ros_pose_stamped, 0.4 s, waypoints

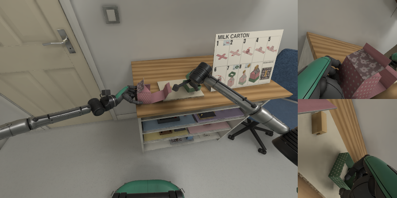R 585 -274 45, 8 -52 -85, 99 15 0, 10, tips 15 30 125, 15 66 126, 6 43 74, -10 40 66, -21 39 59. L 538 26 30, 2 -91 -40, -99 5 -16, 45, tips 15 -7 124, 15 -91 126, 7 -43 70, -10 -41 62, -21 -40 56. Base. Head -2 41. Camera 140 -3 450, 67 -2 -74, -3 -100 0
right_pose: {position: {x: 0.5848, y: -0.2742, z: 0.0453}, orientation: {x: 0.625, y: 0.730, z: -0.179, w: 0.209}}
right_gripper: {position: 0.0097}
right_thumb: {thumb_x: 0.0150, thumb_y: 0.0297, thumb_z: 0.1247}
right_index: {index_x: 0.0150, index_y: 0.0656, index_z: 0.1255}
right_middle: {middle_x: 0.0062, middle_y: 0.0432, middle_z: 0.0739}
right_ring: {ring_x: -0.0099, ring_y: 0.0399, ring_z: 0.0660}
right_little: {little_x: -0.0213, little_y: 0.0393, little_z: 0.0594}
left_pose: {position: {x: 0.5381, y: 0.0257, z: 0.0295}, orientation: {x: 0.546, y: -0.635, z: 0.422, w: 0.347}}
left_gripper: {position: 0.0449}
left_thumb: {thumb_x: 0.0153, thumb_y: -0.0072, thumb_z: 0.1237}
left_index: {index_x: 0.0153, index_y: -0.0907, index_z: 0.1261}
left_middle: {middle_x: 0.0066, middle_y: -0.0434, middle_z: 0.0698}
left_ring: {ring_x: -0.0102, ring_y: -0.0407, ring_z: 0.0617}
left_little: {little_x: -0.0213, little_y: -0.0400, little_z: 0.0558}
base: {forward: 0.0000, left: 0.0000, turn_left: 0.000}
head: {pan: -0.030, tilt: 0.709}

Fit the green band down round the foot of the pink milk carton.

right_pose: {position: {x: 0.5847, y: -0.2741, z: 0.0455}, orientation: {x: 0.625, y: 0.730, z: -0.179, w: 0.209}}
right_gripper: {position: 0.0000}
right_thumb: {thumb_x: 0.0151, thumb_y: 0.0381, thumb_z: 0.1247}
right_index: {index_x: 0.0161, index_y: 0.0562, index_z: 0.1261}
right_middle: {middle_x: 0.0061, middle_y: 0.0432, middle_z: 0.0740}
right_ring: {ring_x: -0.0099, ring_y: 0.0399, ring_z: 0.0661}
right_little: {little_x: -0.0205, little_y: 0.0396, little_z: 0.0590}
left_pose: {position: {x: 0.5380, y: 0.0257, z: 0.0296}, orientation: {x: 0.546, y: -0.635, z: 0.422, w: 0.347}}
left_gripper: {position: 0.0436}
left_thumb: {thumb_x: 0.0156, thumb_y: -0.0082, thumb_z: 0.1237}
left_index: {index_x: 0.0154, index_y: -0.0905, index_z: 0.1263}
left_middle: {middle_x: 0.0066, middle_y: -0.0434, middle_z: 0.0706}
left_ring: {ring_x: -0.0103, ring_y: -0.0407, ring_z: 0.0615}
left_little: {little_x: -0.0215, little_y: -0.0402, little_z: 0.0558}
base: {forward: -0.0001, left: 0.0000, turn_left: 0.000}
head: {pan: -0.033, tilt: 0.709}
